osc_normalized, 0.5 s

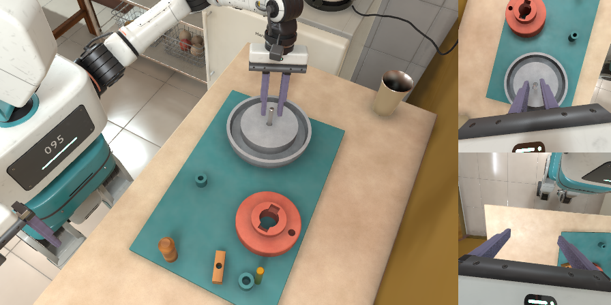R 323 -216 1223, 0 0 -100, 0 100 0, 128. L 466 392 1131, 13 -24 -96, -87 -50 0, 29. Camera 699 -155 1837, -30 45 -84, 83 55 0

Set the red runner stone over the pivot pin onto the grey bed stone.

[0.000, 0.000, 0.000, 0.000, 0.000, 0.000, -1.00, 0.304, -0.526, 0.004, 0.002, 0.002, 0.000, -0.08]
